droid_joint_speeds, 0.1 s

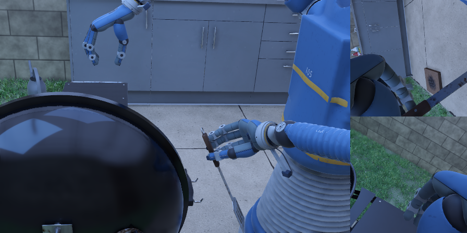R joints 130 13 25 77 -58 -26 45, 891 -196 930, 4 8 -100, 100 0 4, 60, tips 26 32 198, 38 118 200, 7 118 200, -22 119 194. L joints 67 74 77 136 -165 -13 -29, 505 171 716, 83 -23 -51, 33 94 11, 17, tips 27 -51 198, 38 -96 199, 7 -93 199, -22 -89 194. Torso joints 124. Camera 805 1404 1469, -11 -89 -44, -99 10 5

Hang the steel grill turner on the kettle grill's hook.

[0.00, 0.00, 0.00, 0.00, 0.00, 0.00, 0.00, 0.61, 0.000, 0.000, 0.000, 0.000, 0.000, 0.000, 0.000, 0.000, 0.000, 0.000, 0.000, 0.000, -0.73, 0.02, 0.64, -0.07, 0.00, 0.14, -0.32, 0.98, 0.000, 0.000, 0.000, 0.000, 0.000, 0.000, 0.000, 0.000, 0.000, 0.003, 0.013, -0.010, -0.001]
